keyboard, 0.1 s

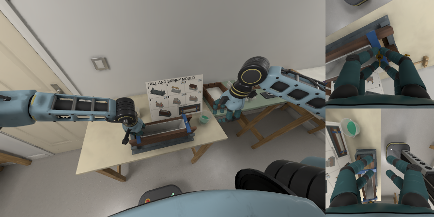R 266 398 290, 0 100 0, 23 0 -97, 28, tips 19 -22 131, 19 22 131, -19 22 131, -19 -22 131. L -135 500 268, -4 98 19, -98 -7 18, 0, tips 19 6 130, 19 -9 131, -19 -7 131, -19 8 131. Base. Head -13 50. Camera 1574, 0 77 64, 100 0 0

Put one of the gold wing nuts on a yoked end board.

L> f2
